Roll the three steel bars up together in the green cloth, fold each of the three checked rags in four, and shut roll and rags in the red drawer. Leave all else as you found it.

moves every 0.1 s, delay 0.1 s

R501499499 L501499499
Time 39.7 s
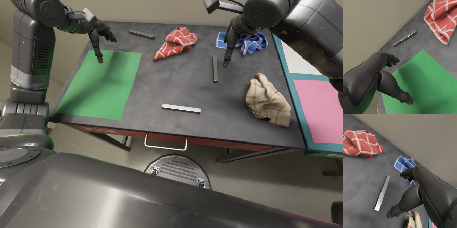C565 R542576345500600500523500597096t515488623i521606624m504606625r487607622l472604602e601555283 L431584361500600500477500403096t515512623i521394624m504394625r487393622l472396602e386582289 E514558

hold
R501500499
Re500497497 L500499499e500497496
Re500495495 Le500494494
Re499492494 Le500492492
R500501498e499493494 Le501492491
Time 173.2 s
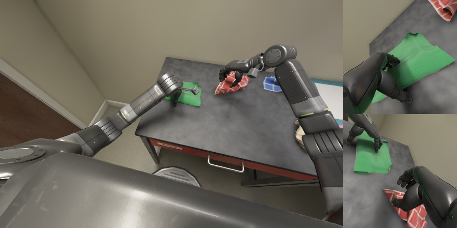C558 R563611364498600503433496575038t515520624i521573625m504573625r488573622l472575610e604583275 L504635361500600500475501403093t515507624i521398625m504399625r487398622l473403606e433611298 E514558

Lt500496500i500503500m500503500r500502500l500504502
Lt500490500i500509500m500509500r500507500l500506502
L500499499t500487500i500512500m500512500r500511500l500505502
Lt500489500i500511500m500512500r500511500l500503501
Lt500494500i500505500m500505500r500509500l500503501
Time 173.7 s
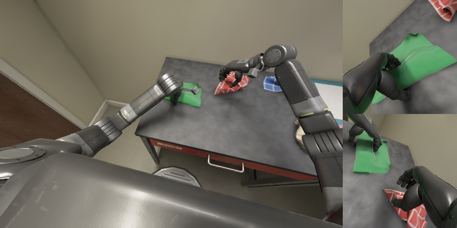C558 R563611364498600503433496575038t515520624i521573625m504573625r488573622l472575610e604583275 L505635361500600501475501403073t515496624i521408625m504408625r487407622l473408608e433611298 E514558

Lt500497500i500505500m500505500r500504500
Lt500492500m500502500r500505500l500505501
Lt500499500i500502500r500501500l500501500
Lt500496500i500503500r500505500l500504500
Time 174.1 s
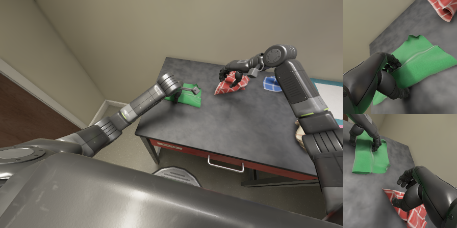C558 R563611364498600503433496575038t515520624i521573625m504573625r488573622l472575610e604583275 L505635361500600501475501403062t515489624i521413625m504412625r487414622l473413609e433611298 E514558

Lt501492500i500506500m500504500r500505500l500503500
hold
Lt500495500r500504500l500502500
Li500504500m500504500r500504500l500503500
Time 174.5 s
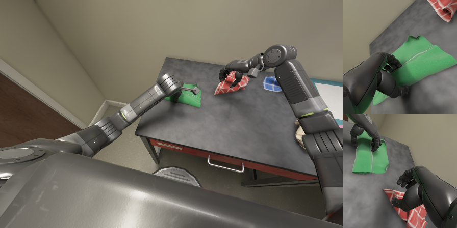C558 R563611364498600503433496575038t515520624i521573625m504573625r488573622l472575610e604583275 L505635361500600501475501403054t515485625i521416625m504414625r487417622l473416609e433611298 E514558

L499501499t500499500r500505500l500504500
hold
Lm500502500r500504499l500502500
Ll500502500
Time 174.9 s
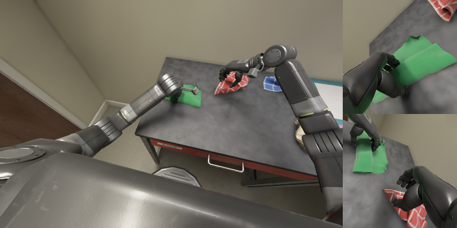C558 R563611364498600503433496575038t515520624i521573625m504573625r488573622l472575610e604583275 L505635361500600501475501403051t515485625i521418625m504417625r487420622l473420609e433611298 E514558

hold
Lt500499500r500503500
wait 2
Lt500491499i500505500m500503500
Lt501478496i500512499m500506499
Lt503464490i500519497m500510498r500504500l500501500
Lt504462488i500522496m500511498r500505500l500502500
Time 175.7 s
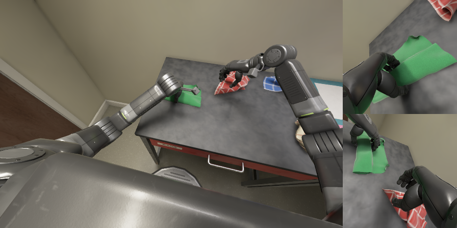C558 R563611364498600503433496575038t515520624i521573625m504573625r488573622l472575610e604583275 L505635361500600501475501403047t515483624i521420625m504420625r487421622l473422609e433611298 E514558

Lt504462487l500503500
Lt504461487i499522496m500512498r501506499
Li499523495m500513497l500503500
Lt504460486m500514497
Li500524495l500503500
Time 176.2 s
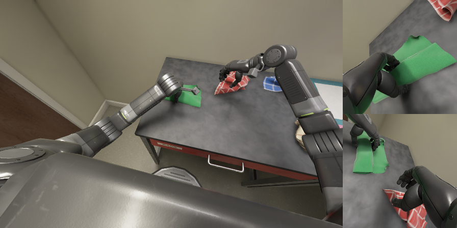C558 R563611364498600503433496575038t515520624i521573625m504573625r487573622l472575610e604583275 L505635361500600501475501403046t515482625i521420625m504420625r487421622l472424609e433611298 E514558

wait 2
L499497500m500514497
L500495500
L500491501
L500486501i500524495
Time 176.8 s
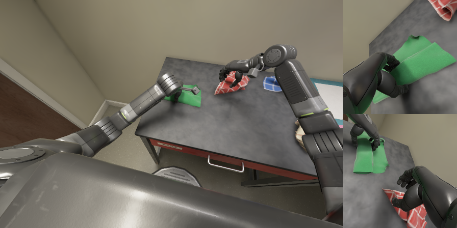C559 R563611364498600503433496575038t515520624i521573625m504573625r488573622l472575610e604583275 L505635361500600500475500403046t516482625i521421625m504421625r488422622l472427609e433611299 E514558

R499498499 L500483501t503459485m500514497r500505499
L500482501i499525495l500501500
L500483501
L500486501r500505499
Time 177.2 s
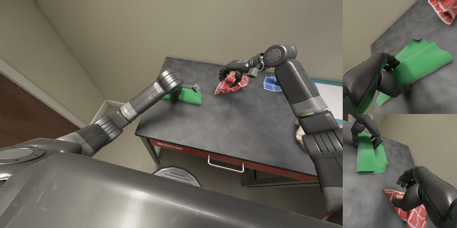C559 R563611364498600503433496575038t515520624i521573625m504573625r488573622l472575610e604583275 L505631361500600500475500403046t517482625i521421625m504422626r488423621l472427609e434610300 E514558

hold
hold
Lt501459485
hold
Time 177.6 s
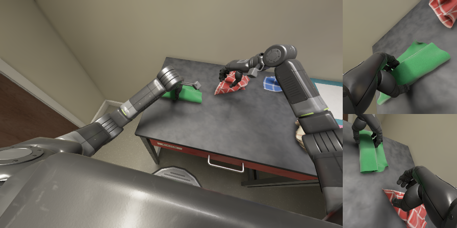C559 R563611364498600503433496575038t515520624i521573625m504573625r487573622l472575610e604583275 L505629361500600500475500403045t518482625i520421626m504422626r487424621l472428609e434609301 E514558

Lm501514496
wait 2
L499491499
L499485500
L500477503
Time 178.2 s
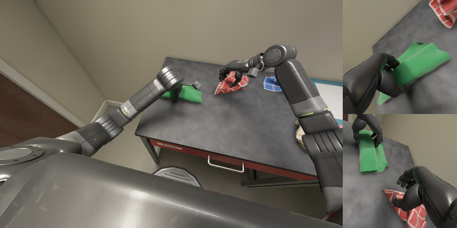C559 R563611364498600503433496575038t515520624i521573625m504573625r488573622l472575610e604583275 L505628361500600500475500403045t518482625i520421626m504422626r487424621l472428609e434609301 E514558

L500474505
L501474507
L501476508
L501479510
